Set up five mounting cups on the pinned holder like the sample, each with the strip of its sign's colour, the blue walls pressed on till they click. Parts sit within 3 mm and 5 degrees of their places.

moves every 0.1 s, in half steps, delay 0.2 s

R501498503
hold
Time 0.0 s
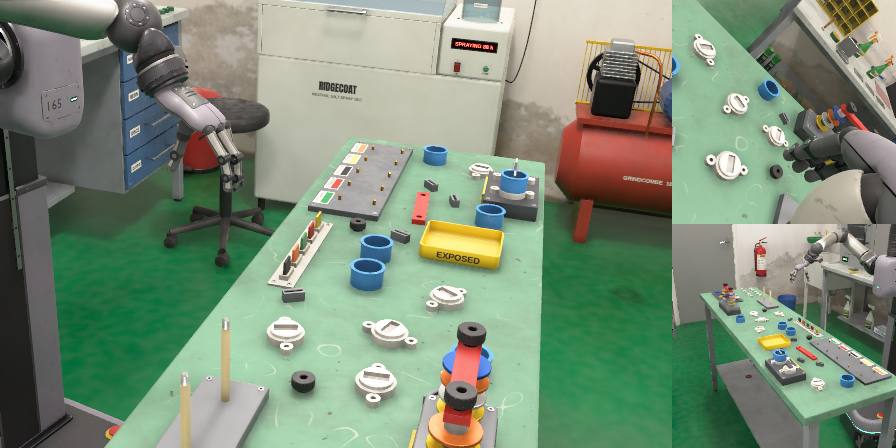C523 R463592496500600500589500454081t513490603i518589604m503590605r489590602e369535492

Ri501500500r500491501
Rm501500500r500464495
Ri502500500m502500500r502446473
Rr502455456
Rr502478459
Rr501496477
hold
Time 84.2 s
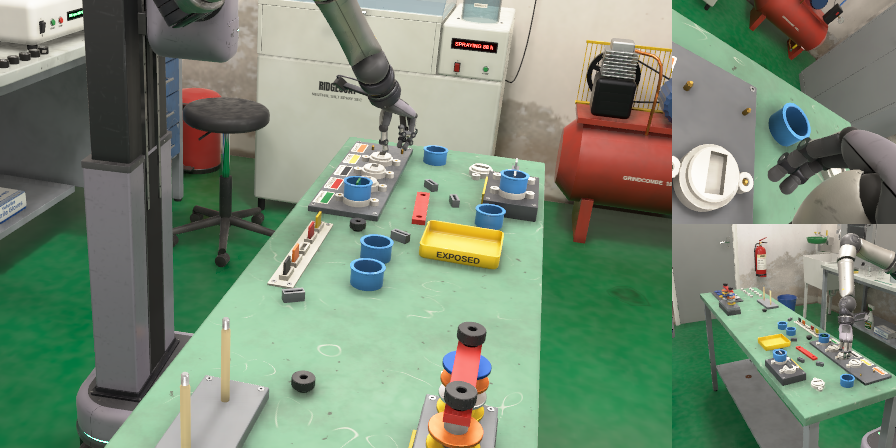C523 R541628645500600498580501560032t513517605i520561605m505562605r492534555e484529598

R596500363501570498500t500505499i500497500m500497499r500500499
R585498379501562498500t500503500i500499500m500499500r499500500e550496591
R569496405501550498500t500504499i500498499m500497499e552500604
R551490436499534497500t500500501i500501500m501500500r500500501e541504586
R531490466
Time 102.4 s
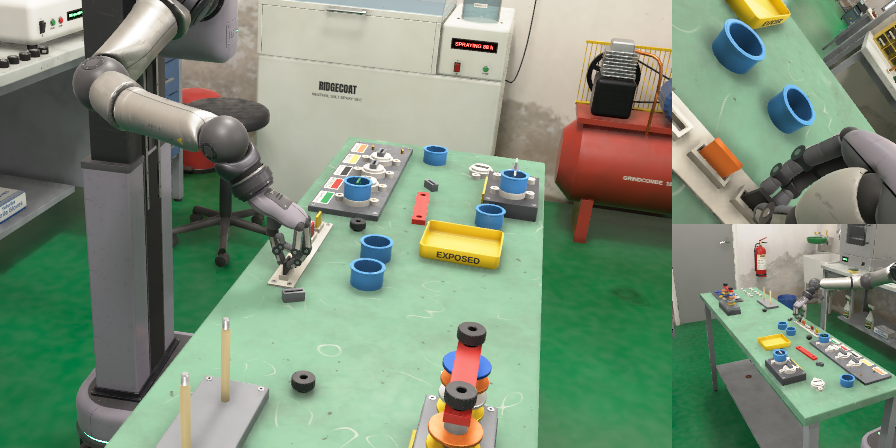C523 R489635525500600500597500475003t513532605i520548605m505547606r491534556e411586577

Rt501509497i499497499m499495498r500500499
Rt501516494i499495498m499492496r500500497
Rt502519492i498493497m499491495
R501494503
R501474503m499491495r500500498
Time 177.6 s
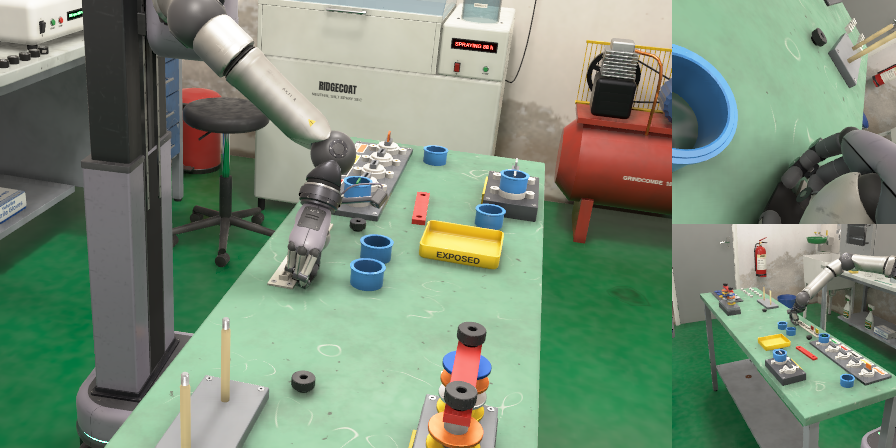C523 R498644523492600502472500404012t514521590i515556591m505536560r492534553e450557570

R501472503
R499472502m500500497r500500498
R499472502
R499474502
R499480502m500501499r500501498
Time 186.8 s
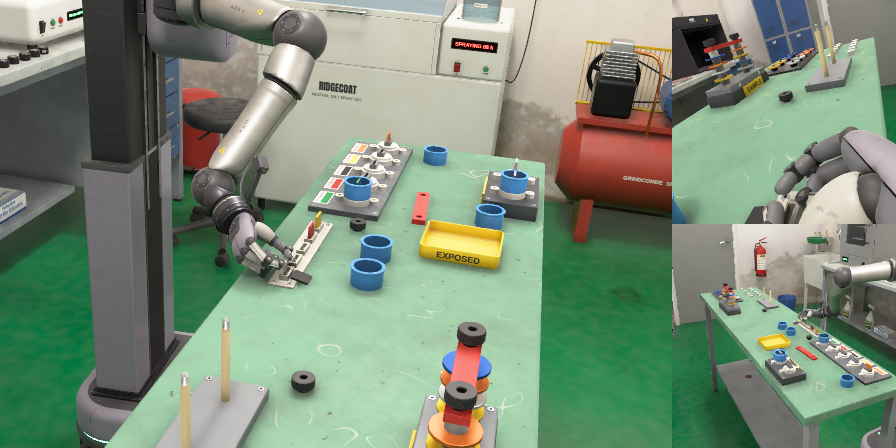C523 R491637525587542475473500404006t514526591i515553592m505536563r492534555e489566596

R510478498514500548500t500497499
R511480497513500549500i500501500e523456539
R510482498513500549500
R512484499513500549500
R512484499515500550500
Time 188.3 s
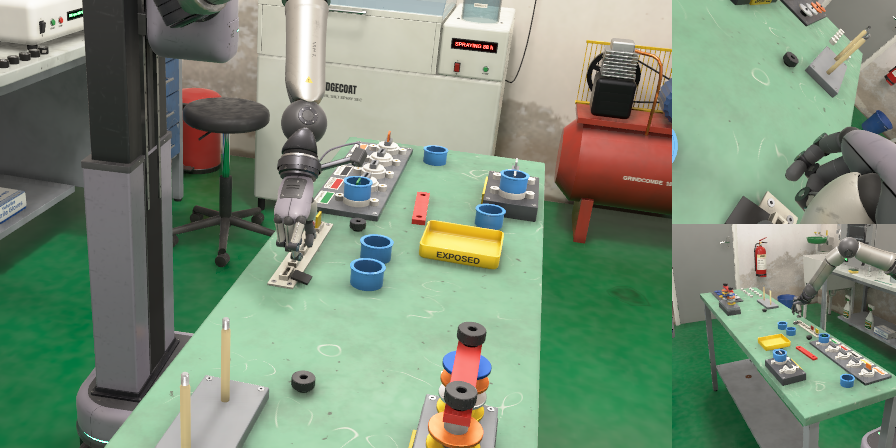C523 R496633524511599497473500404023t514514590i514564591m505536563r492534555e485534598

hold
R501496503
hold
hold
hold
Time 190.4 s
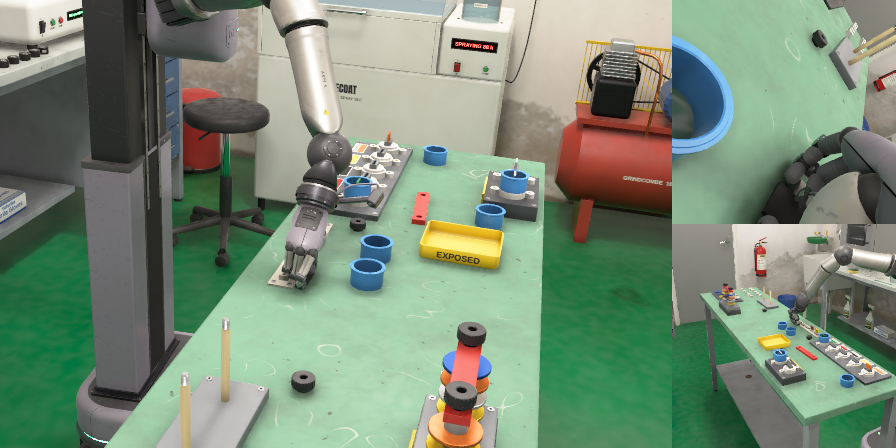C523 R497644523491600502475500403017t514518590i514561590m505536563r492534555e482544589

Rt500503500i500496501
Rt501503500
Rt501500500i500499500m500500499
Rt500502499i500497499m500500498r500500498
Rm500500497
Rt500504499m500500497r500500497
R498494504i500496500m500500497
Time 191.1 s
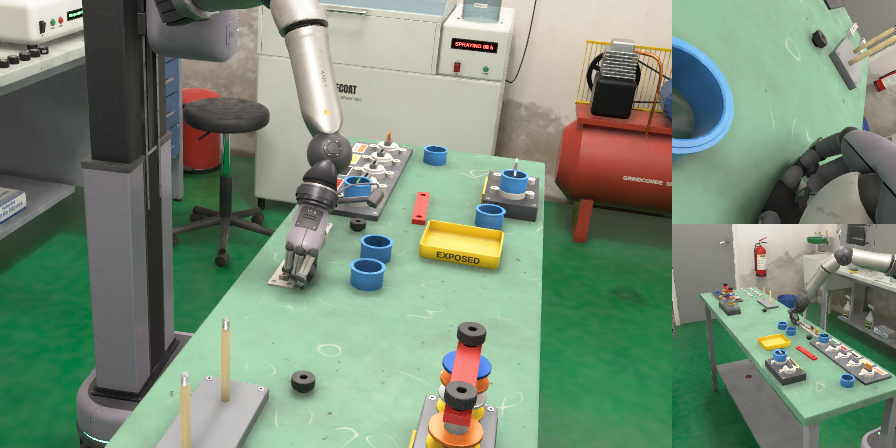C523 R497644523491600502475500403013t514521590i514556591m505536562r492534555e482544589

R498486504m500500497r500500498
R498480504r500500498
R499474502m500500497r500500498
R499472502
R499470502r500501498
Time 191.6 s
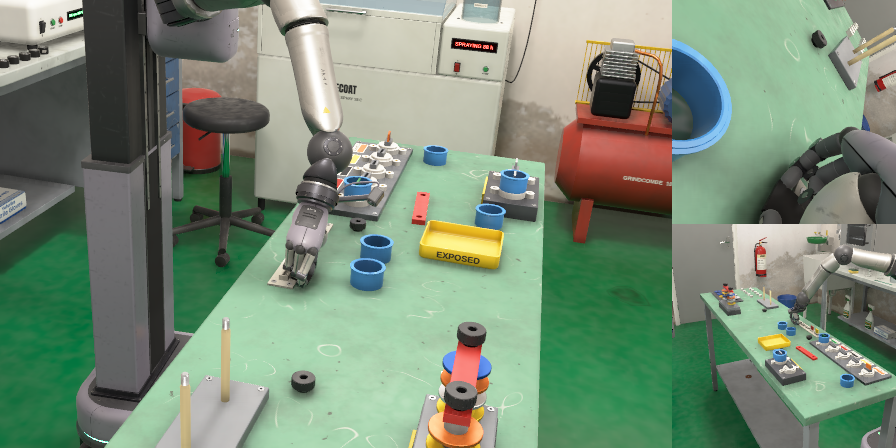C523 R497643523491600502475500403012t514522590i514556591m505536557r492534552e481543589

R499472502
R499472502i501496498m500501499
hold
Rr500501499
hold
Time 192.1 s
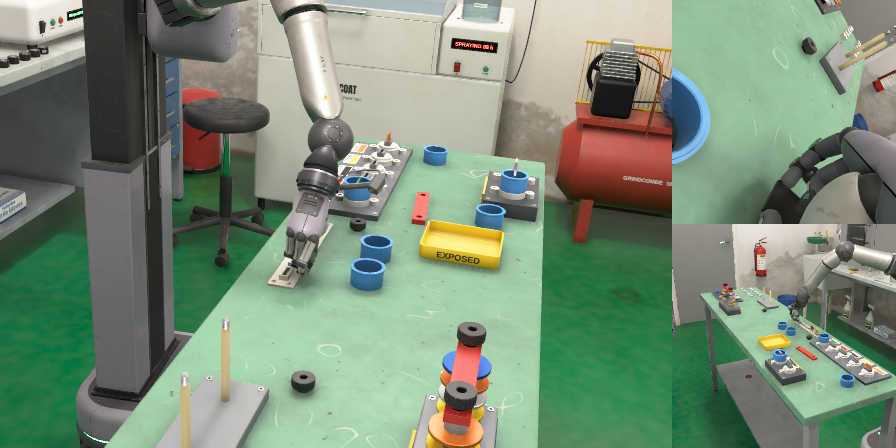C523 R497638523491600502475500403012t514522590i514556592m505536555r492535549e480539589

R499496502
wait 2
R499496502t500502499i500497499
R499494502t500501499m500500501r500500501
Ri500498499
R499494502m500500502r500499502
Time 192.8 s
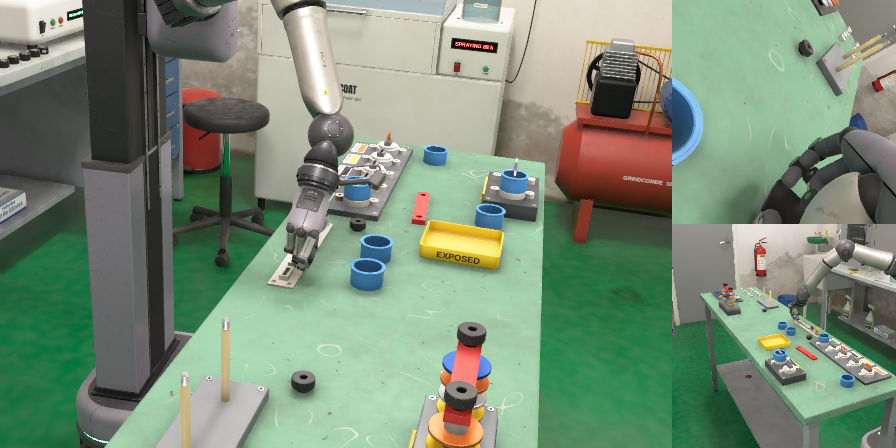C523 R497637523491600502475500403012t514522590i515556591m505537554r492536548e480537590

Rt500500499m500500502r500499502
Rm500500502r500499502
Ri500498500m500500502r500500502
hold
Ri500499500r500500501
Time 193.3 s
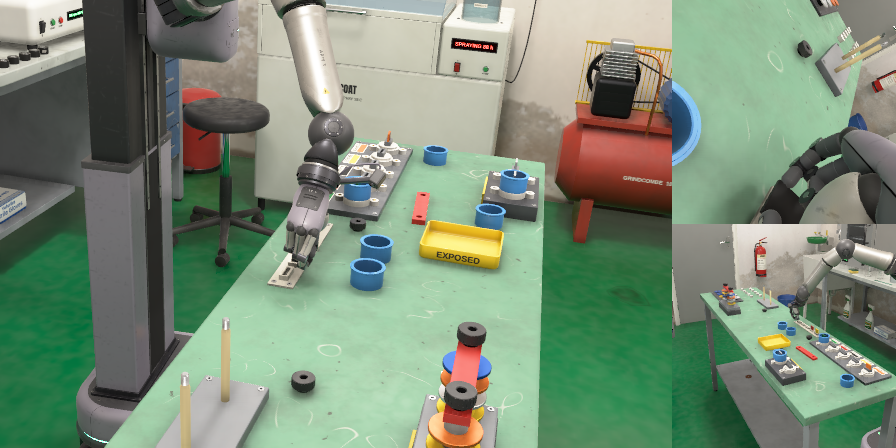C523 R497636523491600502475500403012t514521590i514556591m505537557r492535551e480537590

Rt499500500m500499501
hold
hold
R495494504495500484500t501503499i501497499e501486507
R493494505491500470500m500500499r500500499
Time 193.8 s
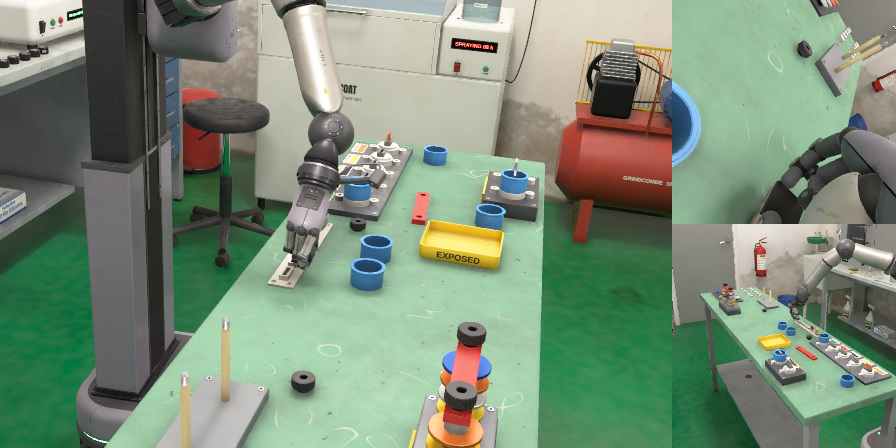C523 R497636523491600502475500403012t514521590i514556591m505536559r492535552e480537590

R490492506488500458500t501503501i500498501m500500504r500499504
R487492507488500453500t501504501i500496501
R487490507488500453500
R489490508489502452500t500503500i500495500r500500501
R495490506490500454500t500503500i501495500
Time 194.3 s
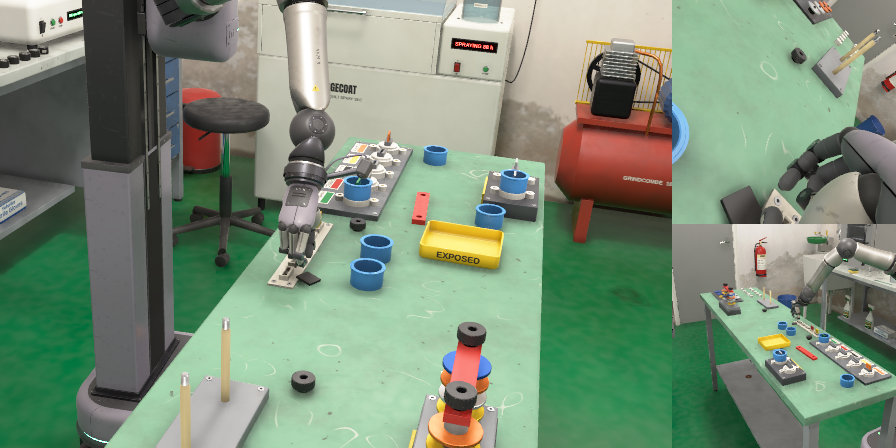C523 R496636523510599497475499403007t514524590i515553592m505536561r492534555e485536596

R498490504491500466500i501495500
Rt500502500i501495500
Rt500503500i501495500
Rt500504500i500497500
Rt500504500
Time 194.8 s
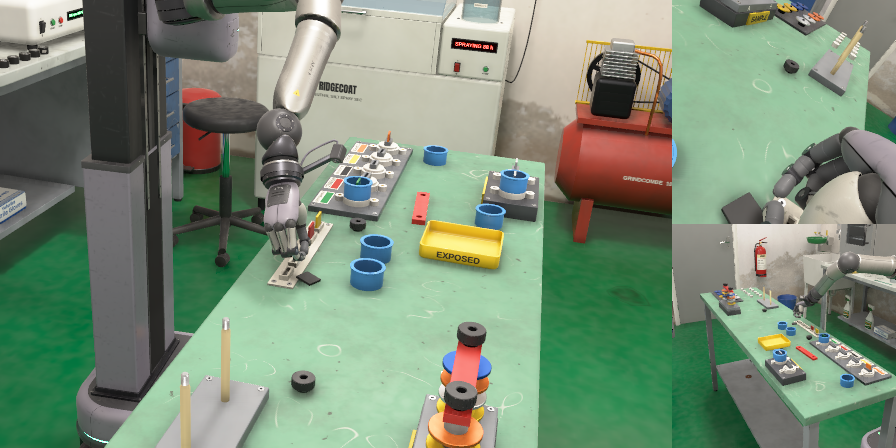C523 R495634524535593491474500403000t515528591i516546592m505536563r492534556e496548608

Rt500505500
R499498502502502501500t500499500i499506500
R501504503507516513500t499490500i498514500
R506510501512530524500t499482500i498520499
R513510500517542533500t499483501
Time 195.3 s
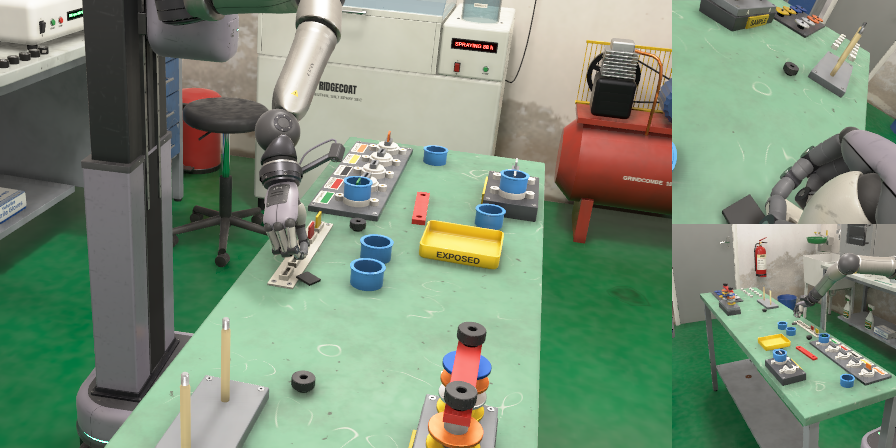C523 R496634524536593490474500403000t515533591i516544592m505536563r492534556e496548608

R520508497518548539500
R522502496520550540500t499496499
R519502498522550541500t500499499
R512502504518540530500
hold
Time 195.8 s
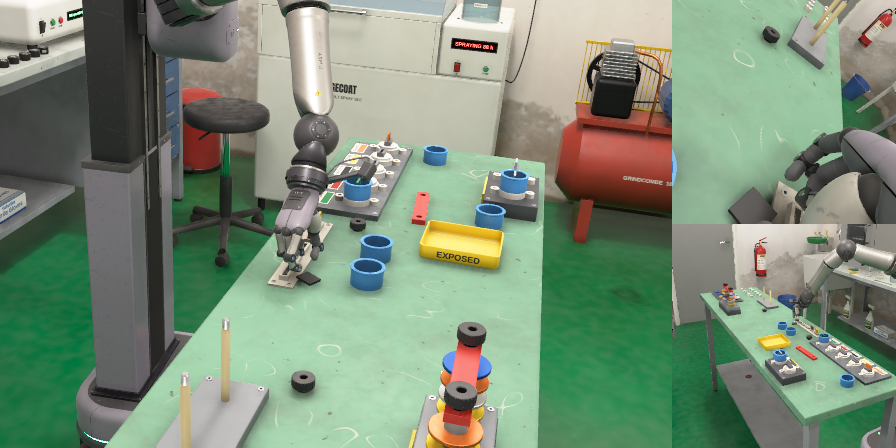C523 R497637523514599493450501413023t513514592i514564591m505536563r492534556e482537592

hold
R495498504503504504500
hold
hold
hold
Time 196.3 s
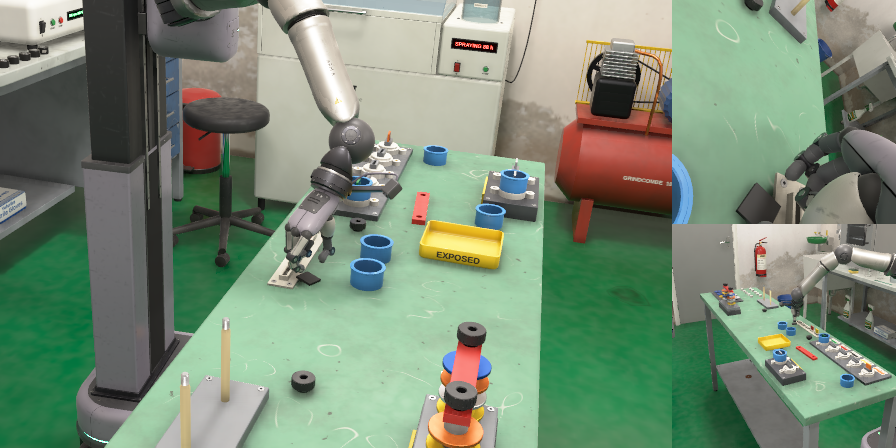C523 R498638524500600500436500423023t513514591i514564591m505536563r492534556e479543587

R499518502
R500534500498498499500
R500542500
R500534500
R499520502
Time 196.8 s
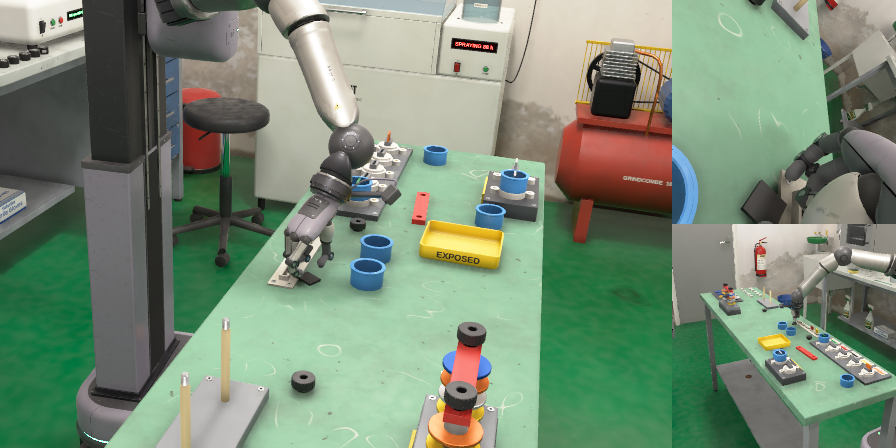C523 R498641523500600500436500423023t514514591i514564591m505536563r492534556e480545587

hold
hold
Rt500504500i500496501
Rt500505500
Ri500496501
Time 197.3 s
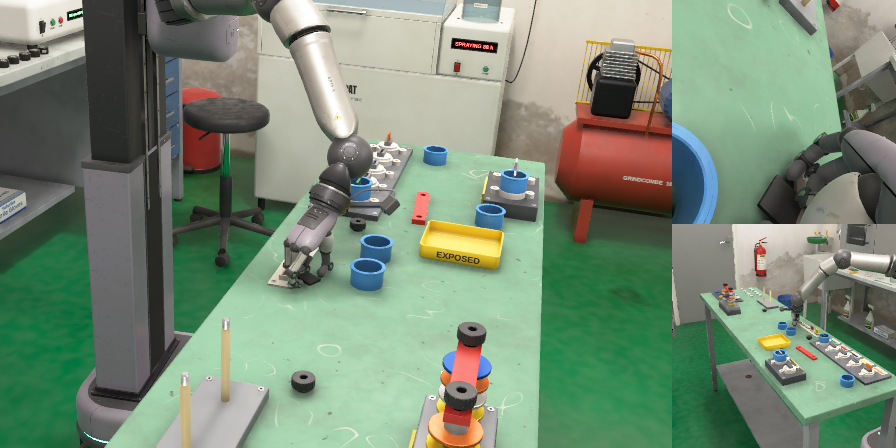C523 R498644523500600500436500423023t514515590i514564591m505536563r492534556e481548587

Ri500495501
Rt500502500
Ri500495501
Rt501502500i501495500
Ri500498500
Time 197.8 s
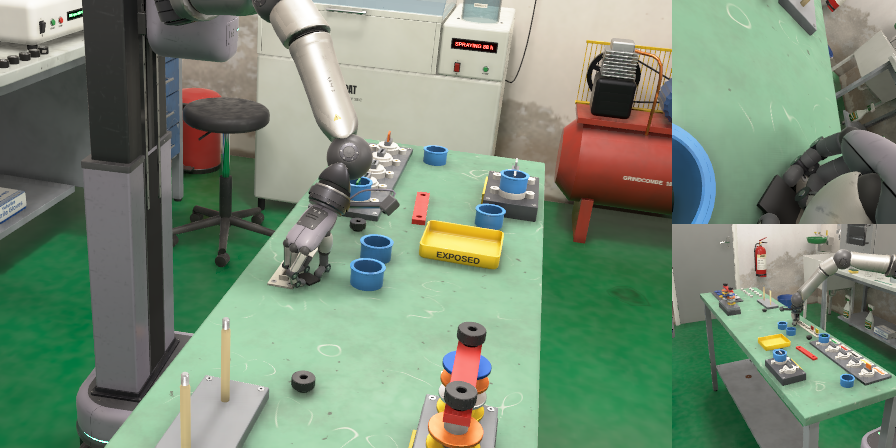C523 R498644523500600499436500423014t514520590i514558591m505536563r492534556e481548587

Rt500501499m500500499r500500499
R501502503t500503499i500498499m500500497r500500497
hold
R501494503t500504499i500496499m500500497
R499486502m500500497r500500498
R499478502i501495499r500500498
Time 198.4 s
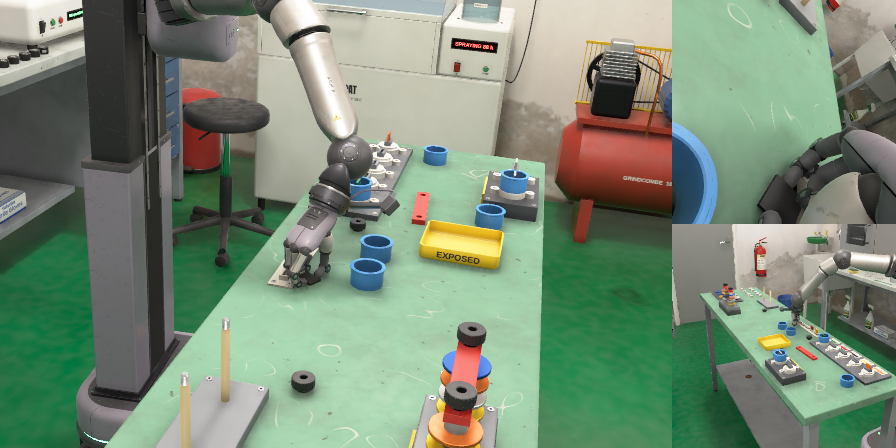C523 R498644523500600499436500423012t514521590i514556591m505536560r492534553e481549587

R499474502m500500497r500500498
R498472504r500500498
R498472504
R499472502i500497499m500501498r500501498
R499472502
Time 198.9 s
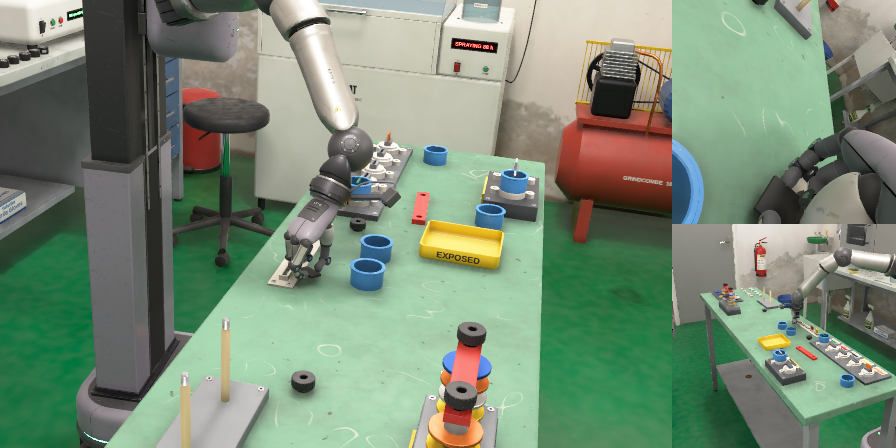C523 R498641523500600500436500423011t514522591i515555591m505536556r492534550e480546587

hold
hold
Rr500501499
hold
hold
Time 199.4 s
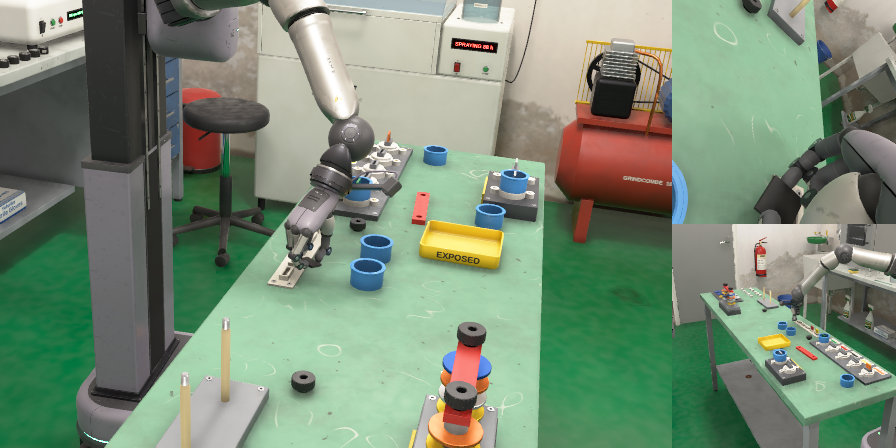C523 R498637523500600500436500423012t514522591i515555591m505537555r492535549e480542587

R497496505500488500500
R497496510500474500500
R495496513500458500500
R494496515500448500500e500466513
R494496517500438500500e504466518
R493496519500430500500e513470527
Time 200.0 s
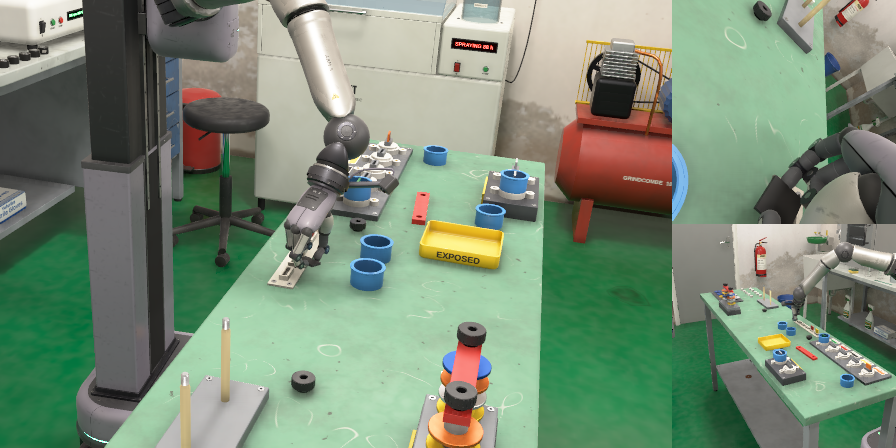C523 R498637524500600500445500417012t514522591i515555591m505537555r492535548e480539589

R492498520500426500500
R488500523500424500500
R487500525502420501500e608576619
R492498529504414502500
R499496529502410501500
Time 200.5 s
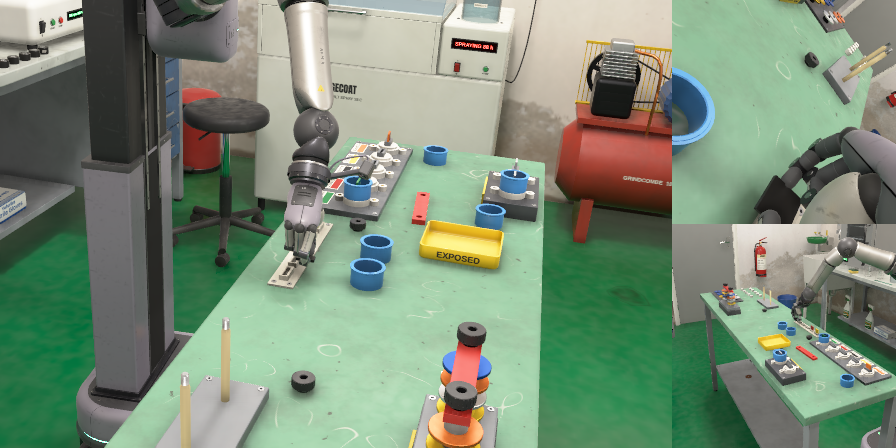C523 R497637527500600499488499401012t514522591i515555591m505537555r492535548e485535596

R499496524499406497500
R495498522499408497500e511562506
R493500521499410497500
R493502523498414499500
R493502523498418499500
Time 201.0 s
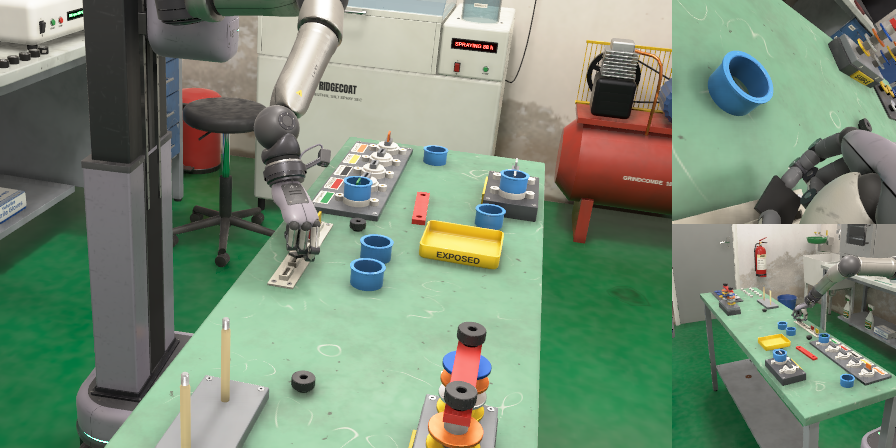C523 R495637531499600500546501411012t514522591i515555591m505537555r492535548e498552610

R493502521501424498500
R493502519501430498500
R494504517501440498500
R494504515500450500500
R496502512500466500500
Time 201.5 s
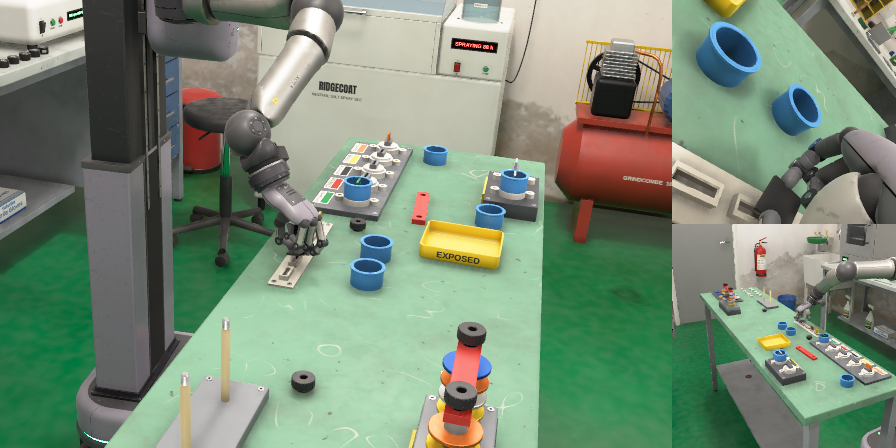C523 R494638535499600500586500448012t514522591i515555591m505537555r492535548e495558605

R496500507500480500500
hold
hold
hold
R499504502
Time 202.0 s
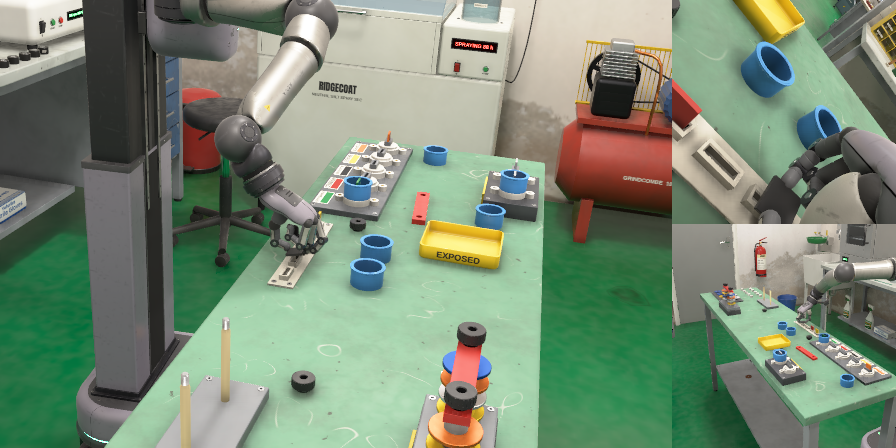C523 R493639537500600500595500470012t514522591i515555591m505537555r492535548e494560602

R499510502
R499512502
R499510502i500498500
Rt500501499i500499500
R498502504t500499500i500501500
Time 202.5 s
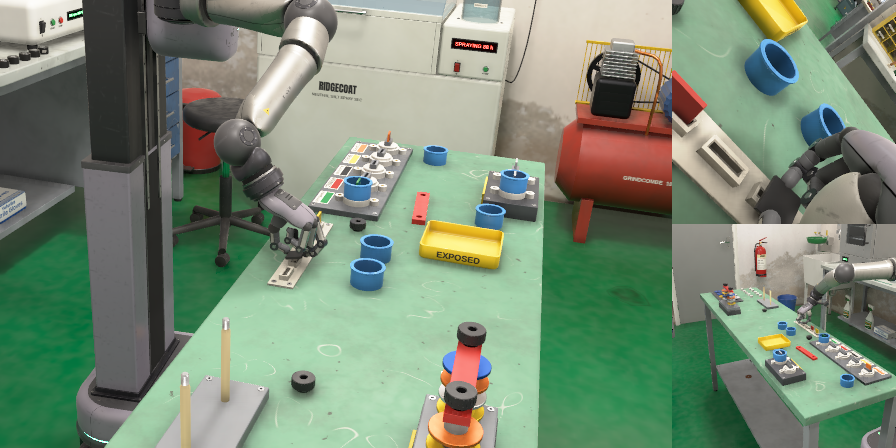C523 R493640537500600500595500470012t514522591i515555591m505537555r492535548e493561601

Rt500497500i500502499
Rt500496500i500503499
Rt499495500i499504500
Rt499494500i499507501m500499503r500499503
Ri499506501m500500505r500499505
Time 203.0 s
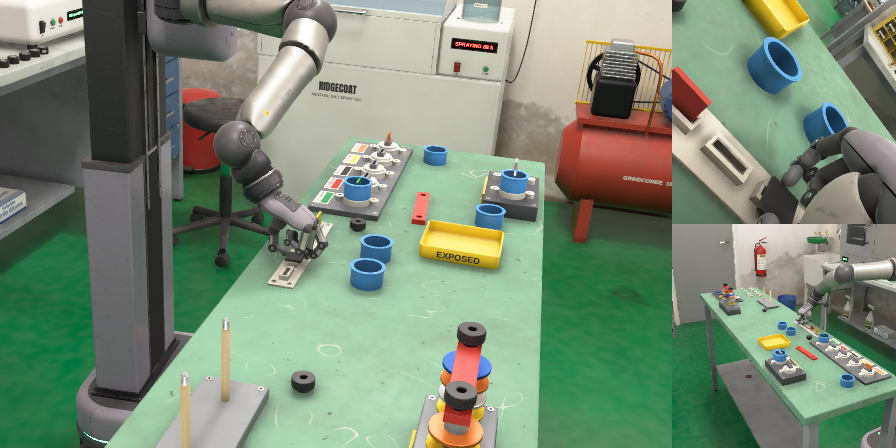C523 R493641537500600500595500470016t514519591i514558591m505537555r492535548e493561601

Rt500497500m500499506
Ri500502500m500500505r500499505
hold
R499492502
R499486502m500500501
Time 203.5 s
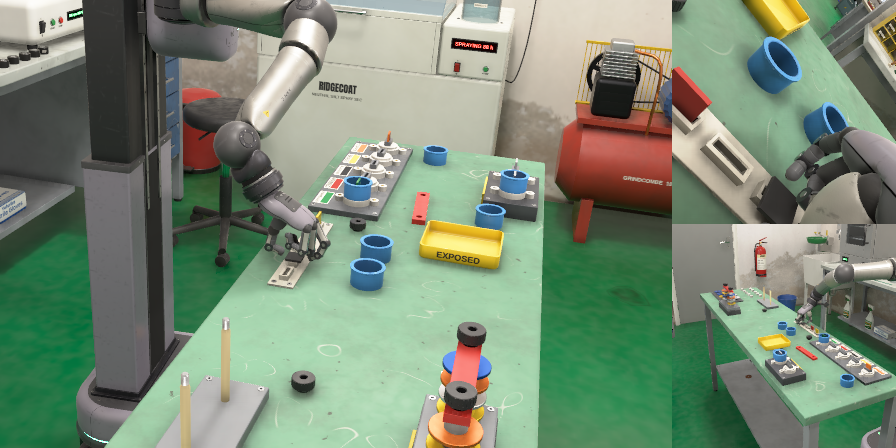C523 R493641537500600500595500470024t513514591i513565591m505536561r492534554e493561601

R499476502e503492504
R501468503497500501500e505490507
R502468505485498503500e516490526
R503474508469498509500e531494550
R503478513450496515500
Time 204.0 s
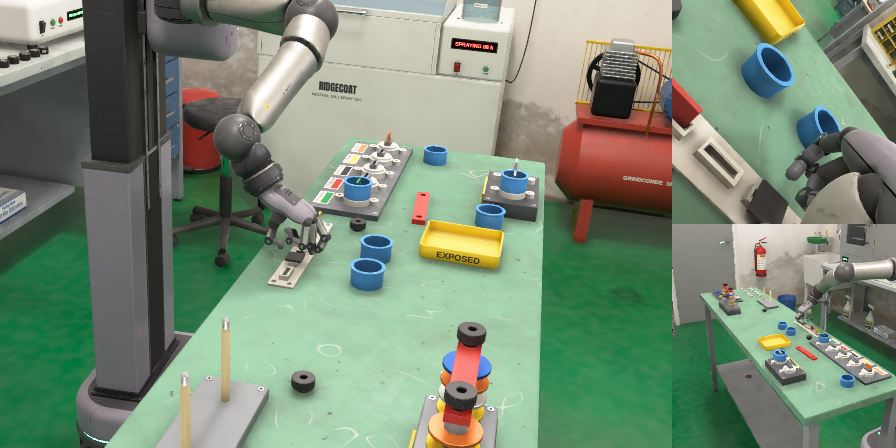C523 R493638537500600499595500470024t513514591i513565591m505536562r492534555e494560602

R503480515436496519500
R502482517425496522500
R500488518423496523500e531550624
R501492516430496522500e518566617
R499496515441496519500e506568598
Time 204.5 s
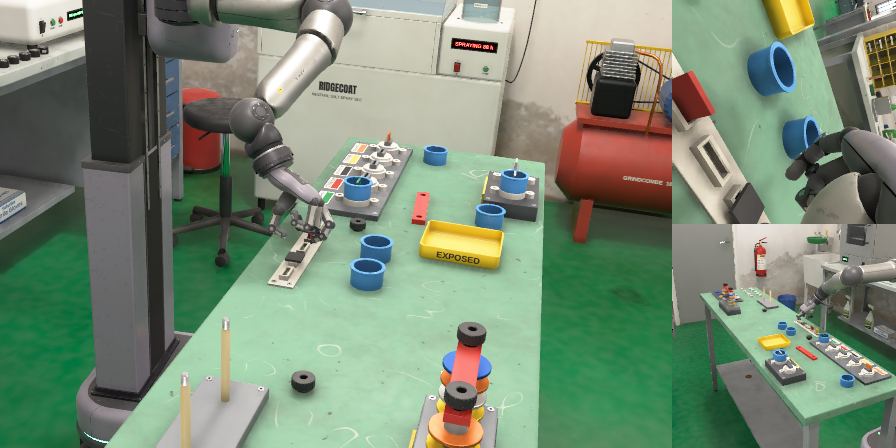C523 R493634538490592463596499473024t513514591i513565591m505536562r492534555e500560617

R499498511460498511500
hold
hold
R499498502497500501500
hold
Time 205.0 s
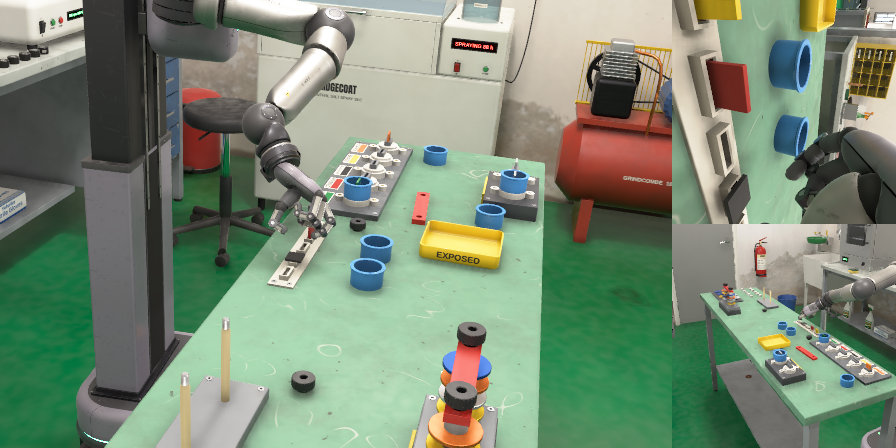C523 R493633539483575436597500475024t513514591i513565591m505536562r492534555e502570634

hold
Rt500500501i499501502
Rt501496506i499506508
Rt502488512i499515512
Rt502480512i500519510
Rt500480507i501515505
Rt499488502i501510501
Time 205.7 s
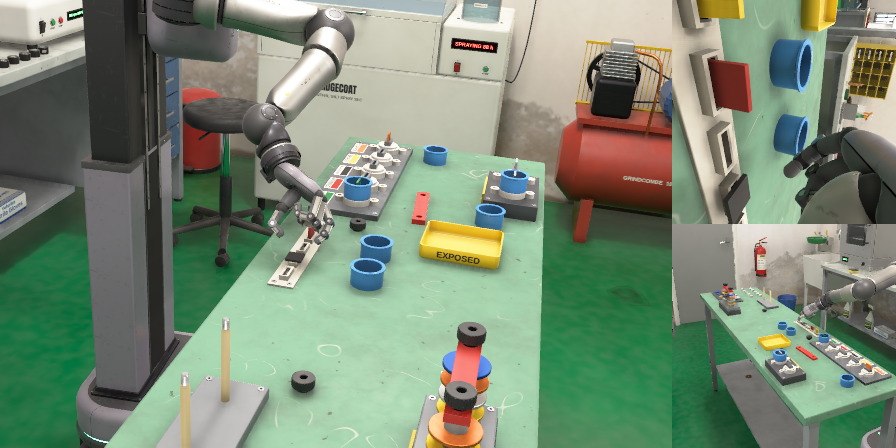C523 R493633539483574435597500475037t515507599i512576602m505536562r492534555e502571635

Rt497494499
hold
hold
Rt500499500
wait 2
R499500502t500501501i500498501
R499506502500498500500t500509502i500486502
R497514501t500512501i500483501
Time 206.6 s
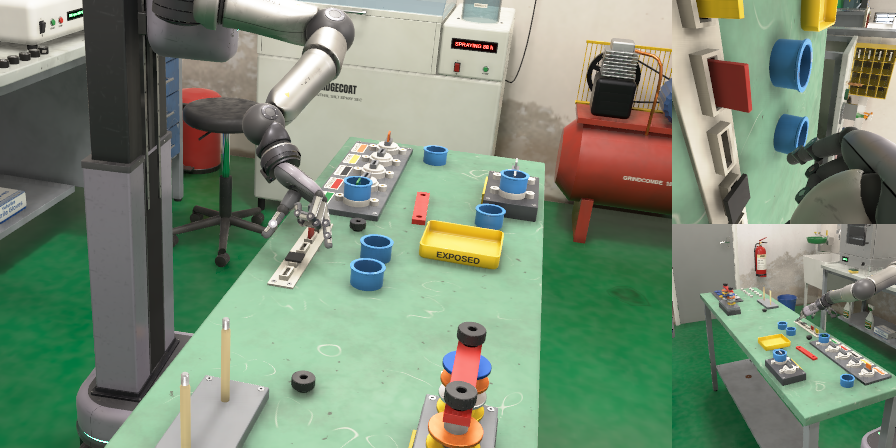C523 R493633539483574435597500475061t513489603i513589604m505536562r492534555e502571635

R497522501t500515501
R497526501t500511500i500490500
R499526502t500511500
R498524504t500511500i500494500
R500516504t500504500i500496500
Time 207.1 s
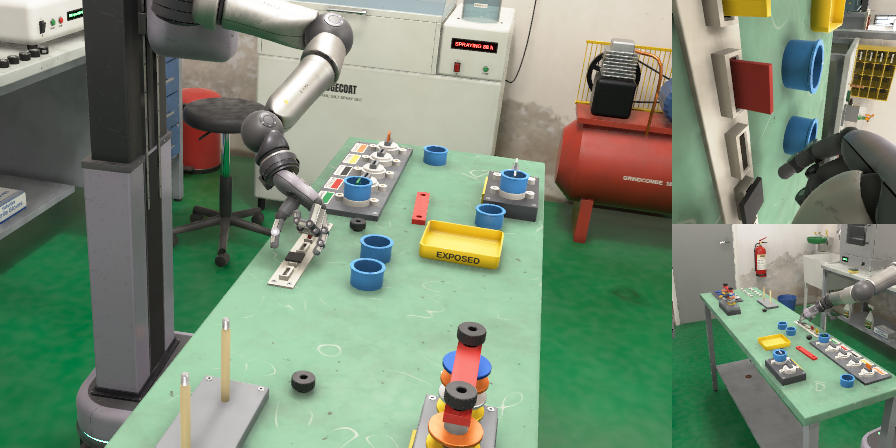C523 R493636539484575435597500476035t513505605i513570605m505536562r492534555e502573634

Rt500502500i500496500
R501502503t500502500
Rt500500499
Rt500506499i500494499m500500499r500500499
Rt500501500i500498500m500501500r500500501
Rt500503500i500496500m500500501
